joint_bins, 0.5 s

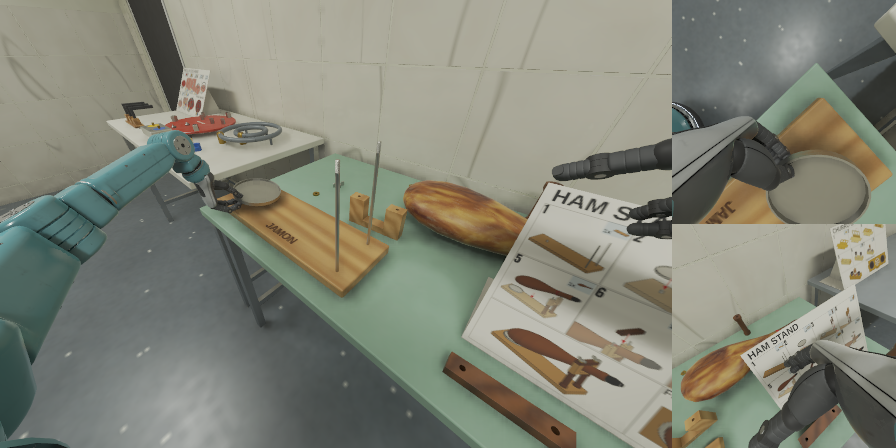R joints 147 39 -87 119 -88 96 -12, 523 -119 318, 50 55 -66, 36 -83 -42, 96, tips 15 -12 123, 21 106 124, 4 106 125. L joints 86 65 -53 55 85 -77 150, 657 577 69, 84 -24 -48, 47 -12 88, 0, tips 13 -44 123, 21 -56 124, 4 -60 124. Torso joints 128. Base. Head 26 37. Camera 232 38 431, 72 35 -61, 43 -90 0

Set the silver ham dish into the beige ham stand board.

128 128 128 128 128 128 128 255 128 128 128 128 128 128 128 128 128 137 119 124 117 117 116 128 0 129 127 127 128 129 127 128 128 128 128 128 128 128 128 128
